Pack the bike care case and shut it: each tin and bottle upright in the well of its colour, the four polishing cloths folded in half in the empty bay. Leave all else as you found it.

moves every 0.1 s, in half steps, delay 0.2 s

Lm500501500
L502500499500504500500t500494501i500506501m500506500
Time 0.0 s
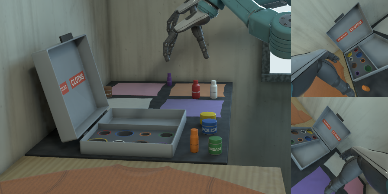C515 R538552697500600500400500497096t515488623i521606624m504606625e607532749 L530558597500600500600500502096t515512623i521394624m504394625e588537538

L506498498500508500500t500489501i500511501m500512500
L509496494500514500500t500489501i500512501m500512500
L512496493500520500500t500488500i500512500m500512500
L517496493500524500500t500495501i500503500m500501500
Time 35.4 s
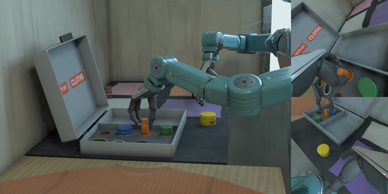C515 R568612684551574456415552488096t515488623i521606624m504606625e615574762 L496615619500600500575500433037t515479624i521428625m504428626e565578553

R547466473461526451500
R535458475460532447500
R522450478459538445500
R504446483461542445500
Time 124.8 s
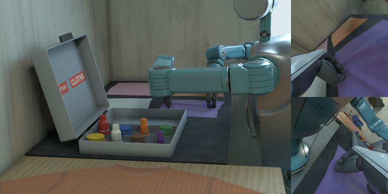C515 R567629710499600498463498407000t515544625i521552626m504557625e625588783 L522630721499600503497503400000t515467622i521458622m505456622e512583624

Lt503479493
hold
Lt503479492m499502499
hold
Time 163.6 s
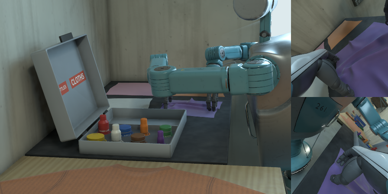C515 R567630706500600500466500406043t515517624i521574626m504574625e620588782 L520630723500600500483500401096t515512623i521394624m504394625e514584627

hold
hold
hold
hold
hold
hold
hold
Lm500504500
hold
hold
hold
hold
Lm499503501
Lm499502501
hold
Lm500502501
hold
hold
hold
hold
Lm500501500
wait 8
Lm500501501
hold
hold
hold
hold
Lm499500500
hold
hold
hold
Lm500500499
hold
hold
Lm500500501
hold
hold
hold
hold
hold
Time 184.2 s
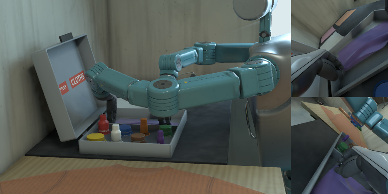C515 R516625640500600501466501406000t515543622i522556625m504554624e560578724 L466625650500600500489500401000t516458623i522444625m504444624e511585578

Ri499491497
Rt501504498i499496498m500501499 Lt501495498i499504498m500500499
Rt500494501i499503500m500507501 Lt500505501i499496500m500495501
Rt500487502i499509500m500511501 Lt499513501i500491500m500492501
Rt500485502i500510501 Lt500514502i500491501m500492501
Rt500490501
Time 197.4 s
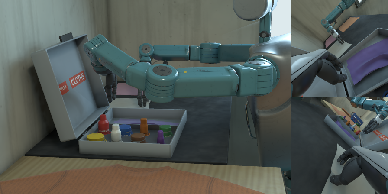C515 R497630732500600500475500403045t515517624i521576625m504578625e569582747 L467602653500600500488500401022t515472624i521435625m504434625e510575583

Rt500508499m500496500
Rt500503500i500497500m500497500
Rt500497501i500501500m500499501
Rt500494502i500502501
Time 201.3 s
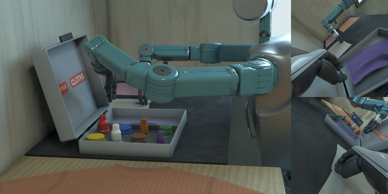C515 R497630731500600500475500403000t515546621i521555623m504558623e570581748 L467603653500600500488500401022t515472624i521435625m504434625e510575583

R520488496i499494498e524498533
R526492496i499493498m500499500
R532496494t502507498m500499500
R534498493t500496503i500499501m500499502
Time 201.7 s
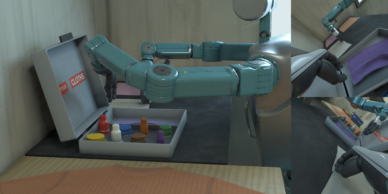C515 R501627731500600500475500403000t515546621i521555624m504556623e574581755 L467602653500600500488500401022t515472624i521435625m504434625e510575583

R534500493i500498501m500499502
R534500493t500498502i500496500m500498501
R530500494m500495500
R518498497t501504499i500497499m500499500
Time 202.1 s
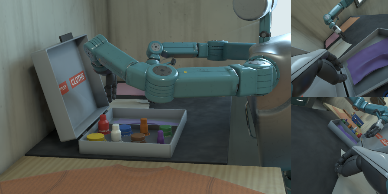C515 R508627729500600500475500403000t514543624i521554626m504555625e581582763 L467602653500600500488500401022t515472624i521435625m504434625e510575583

Rt502510496i499493497m500498498
R502500499t501505499i500497499m500500499
hold
Rt501503499
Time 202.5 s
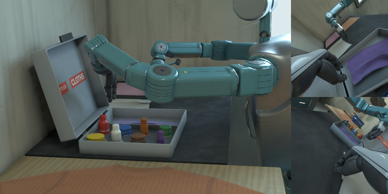C515 R511627728500600500475500403000t514544624i521553625m504553624e583582765 L467602653500600500488500401022t515472624i521435625m504434625e510575583

Rt501503499
R491500499t501496500i500502500m500505501
R485498500t501485501i500513501m500514501
R482498499t501477500i501519500m500519500
R482498499t500480500i500518500m500516500
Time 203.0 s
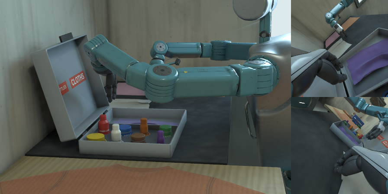C515 R510627729500600500475500403003t515540624i521556626m504558625e582582763 L467602653500600500488500401022t515472624i521435625m504434625e510575583

R481498501
R481498501
R481498501t500498500
R483498500
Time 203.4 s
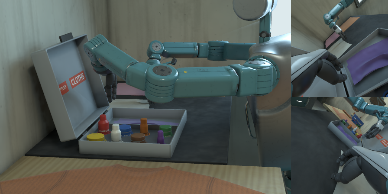C515 R506626729500600499475500403038t515520624i522574626m504574625e578582760 L467602653500600500488500401022t515472624i521435625m504434625e510575583

R483500500
R481500501
R481498501
R481498501
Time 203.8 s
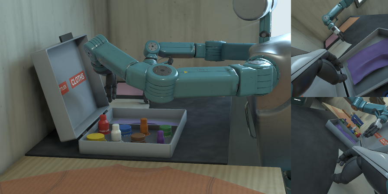C515 R502626729500600499475500403040t515519625i522574626m504574625e575581755 L467602653500600500488500401022t515472624i521435625m504434625e510575583

R481498501
R482498499
R480498499
R483500500
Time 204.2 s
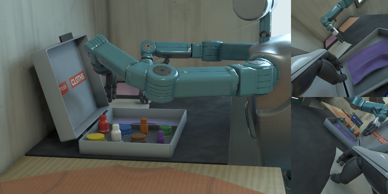C515 R498626729500600499475499403040t515519625i522574626m504574625e570580749 L467602653500600500488500401022t515472624i521435625m504434625e510575583

R489506500
R496514501
R500518500
R500516500
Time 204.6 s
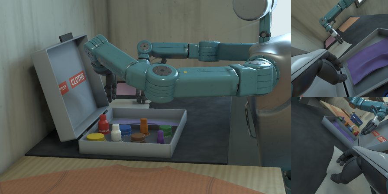C515 R496627729500600499475500403040t515519625i522574626m504574625e567580744 L467602653500600500488500401022t515472624i521435625m504434625e510575583

R500512500
R500508500
R500504500
R500504500
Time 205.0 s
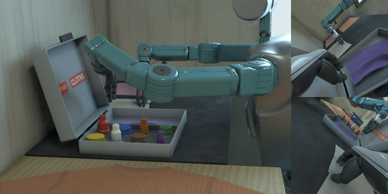C515 R496629729500600500475500403040t515519625i522574626m504574625e567582744 L467602653500600500488500401022t515472624i521435625m504434625e510575583

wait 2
Rt500498500i499502499m500502500
Ri499503499
Rt501497500
Ri500501500
R501502502t501495500i500501501m500502500
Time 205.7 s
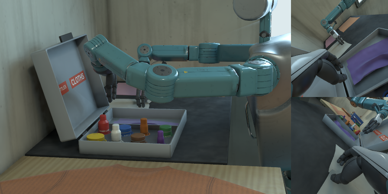C515 R495629729500600500475500403043t515519624i521577625m504576625e567582744 L467602653500600500488500401022t515472624i521435625m504434625e510575583

Rm500503500
Rt500493500i500503500m500504500
Rt500494500
Rt500495500i501503500
hold
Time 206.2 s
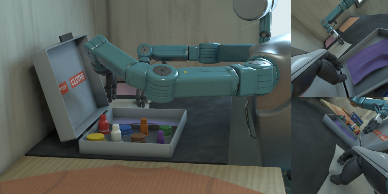C515 R496629729500600500475500403049t515514624i521578625m504579625e568582744 L467602653500600500488500401022t515472624i521435625m504434625e510575583

Rt500495500i500503500m500503500
Ri500503500
Rt500495500i500505500m500503500
R500502500i500503500m500503500
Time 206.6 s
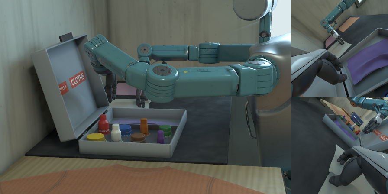C515 R496630729500600500475500403055t515510624i521580625m504580625e568582744 L467602653500600500488500401022t515472624i521435625m504434625e510575583

Rt500495500i500503500m500505500
Ri500501500
Rt500495500i500502500m500506500
Ri500502500m500505501
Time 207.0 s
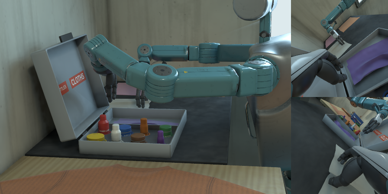C515 R496630729500600500475500403062t515508624i521584625m504584625e568582744 L467602653500600500488500401022t515472624i521435625m504434625e510575583

Rt500494500i500504500m500507501
hold
Rt500497500i500504500m500508500
Rt500501500i500502500m500508500
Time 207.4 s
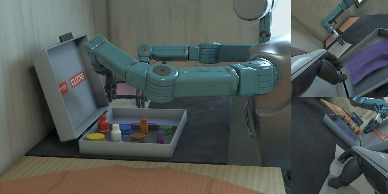C515 R496630729500600500475500403070t515503624i521587625m504587625e568582744 L467602653500600500488500401022t515472624i521435625m504434625e510575583

Rt500501500i500503500m500509500
hold
R499502498502500499500t500498500i500503500m500508500
hold
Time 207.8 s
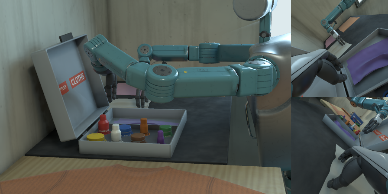C515 R496630729500600499475499403075t515502624i521591625m504593625e568582744 L467602653500600500488500401022t515472624i521435625m504434625e510575583

Rt500497500i500503500m500508500
R499502498500500500500
Ri500502500
hold
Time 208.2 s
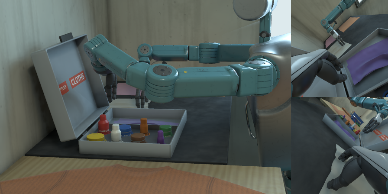C515 R496630729500600500475500403082t515499624i521594626m504597625e568582745 L467602653500600500488500401022t515472624i521435625m504434625e510575583

Rm500502500
hold
Rm500501500
Rm499500500
R499494498m500499500
R500486500
R500476500502500499500m500498500
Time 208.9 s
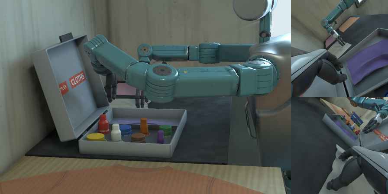C515 R496629729500600500475500403084t515498624i521595626m504599625e568582745 L467602653500600500488500401022t515472624i521435625m504434625e510575583

R500474500t500502500i500499500m500499500
R501480497t500507500i500494500m500493500
Rt500512500i500488500m500488500
R502498499t500512500i500489500m500488500
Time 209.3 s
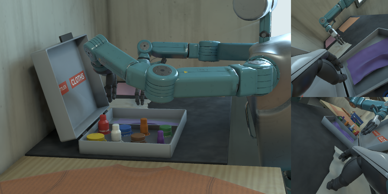C515 R496625729500600501475501403079t515501624i521594626m504596625e568579745 L467602653500600500488500401022t515472624i521435625m504434625e510575583

R501500497t500512500i500489500m500488500
Rt500511500i500489500m500488500
R501500497t500501500i500499500m500499500
Rt500505500i500496500m500499500
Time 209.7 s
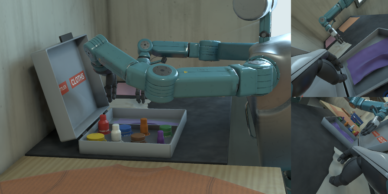C515 R496624728500600501475501403049t515515624i521579626m504580625e568579745 L467602653500600500488500401022t515472624i521435625m504434625e510575583

R501500497t500501500i500497500m500497500
Rt500503500
R501500497t500502500m500495500
R501500497t500505500i500496500m500499500
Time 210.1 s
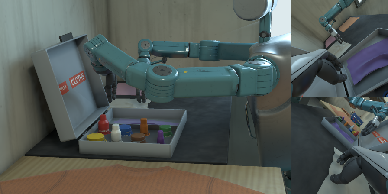C515 R496624728500600501475501403043t515518624i521575626m504577625e568579746 L467602653500600500488500401022t515472624i521435625m504434625e510575583

Rt500499500i500499500
R501500497t500501500m500499500
R500500496t500499500
Ri500501500
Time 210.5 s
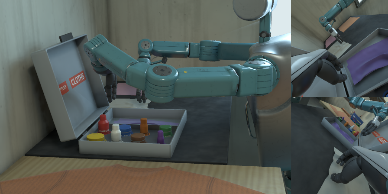C515 R496624727500600501475501403040t515519624i521573626m504575625e569579747 L467602653500600500488500401022t515472624i521435625m504434625e510575583

R501500497
R501500497
hold
hold
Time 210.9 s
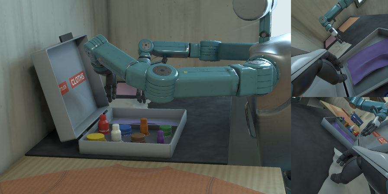C515 R496624727500600501475501403039t515520624i521574626m504574625e569580747 L467602653500600500488500401022t515472624i521435625m504434625e510575583

R499506498
R499510496498500501500
R497512497
R499512498
R500512500
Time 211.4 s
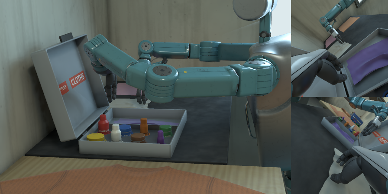C515 R496626726500600500475500403039t515520624i521574626m504574625e569581747 L467602653500600500488500401022t515472624i521435625m504434625e510575583

R501510502
R500508500
R500508500
R500508500
